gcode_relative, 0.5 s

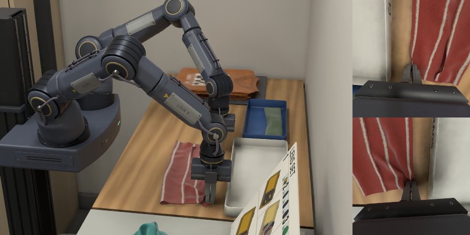R 539 -273 13, -3 0 -100, 100 7 -3, 2. L 523 42 15, -2 0 -100, -100 -6 2, 4. Base. Camera 703 -1640 893, -17 90 -41, 98 18 -1

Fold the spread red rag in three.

T1 G91 G1 X-16.4 Y0.3 Z27.3 A-0.1 B-3.3 C-0.5 S0.0
T2 G91 G1 X-18.4 Y-0.3 Z26.4 A0.2 B-3.0 C0.0 S0.3
